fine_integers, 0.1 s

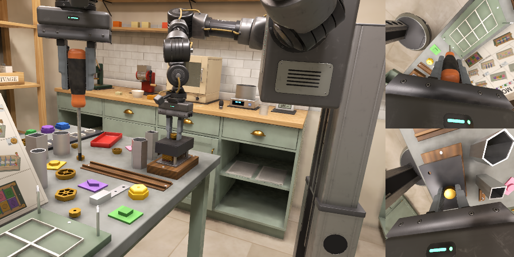R 398 -69 118, 0 0 -100, 98 -22 0, 27. L 460 400 329, 0 0 -100, 93 37 0, 29. Base. Camera 161 867 388, 18 -95 -24, -98 -20 7
39824,-6874,11832,-24498,-19663,-8,2703,46017,40003,32894,-17655,-25940,-19,2886,0,0,0

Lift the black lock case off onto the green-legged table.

39806,-7052,16718,-24669,-19449,-4,0,45951,40007,32934,-17657,-25944,-31,21,-8,0,2
